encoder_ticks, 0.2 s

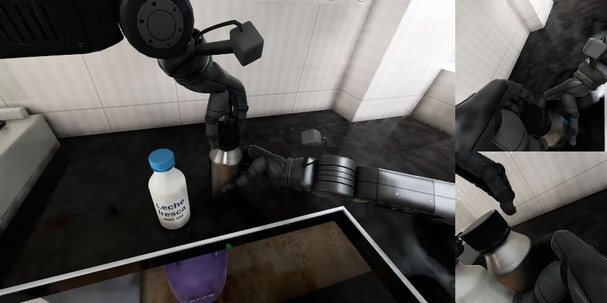R joints 80 74 -79 132 -131 20 -68, 453 -112 94, 8 93 -36, 100 -8 0, 64, tips 15 2 125, 21 80 125, 4 81 126, -12 82 122, -27 78 109. L joints 136 13 -100 91 112 -54 32, 446 -114 205, -2 -5 -100, -65 76 -2, 62, tips 15 -8 124, 21 -86 126, 4 -85 125, -12 -86 122, -27 -88 110. Torso joints 210. Camera 143 -25 408, 75 -23 -62, -26 -96 3
2962,2889,1153,3547,563,2272,1277,64,15,2,125,21,80,125,4,81,126,-12,82,122,-27,78,109,3600,2190,914,3084,3317,1430,2410,62,15,-8,124,21,-86,126,4,-85,125,-12,-86,122,-27,-88,110,210

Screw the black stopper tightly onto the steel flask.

2963,2888,1153,3546,565,2273,1276,49,17,32,123,20,63,122,4,72,123,-13,78,121,-27,78,109,3726,2110,815,3096,3285,1386,2787,55,15,-16,124,21,-83,126,4,-83,125,-12,-84,122,-27,-86,110,210
